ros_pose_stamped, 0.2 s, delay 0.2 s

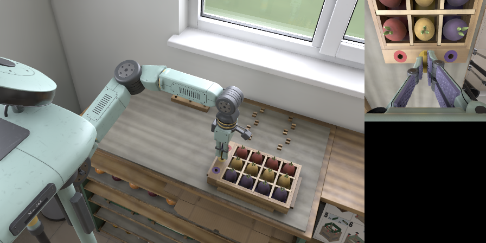R 559 -403 85, 0 0 -100, -100 1 0, 7. Base. Camera -210 -618 1014, 64 31 -70, 44 -90 0
pose: {position: {x: 0.5589, y: -0.4034, z: 0.0849}, orientation: {x: -0.704, y: 0.710, z: -0.002, w: 0.001}}
gripper: {position: 0.0069}
base: {forward: 0.0000, left: 0.0000, turn_left: 0.000}

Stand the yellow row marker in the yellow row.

pose: {position: {x: 0.5590, y: -0.4034, z: 0.0820}, orientation: {x: -0.704, y: 0.710, z: -0.002, w: 0.001}}
gripper: {position: 0.0301}
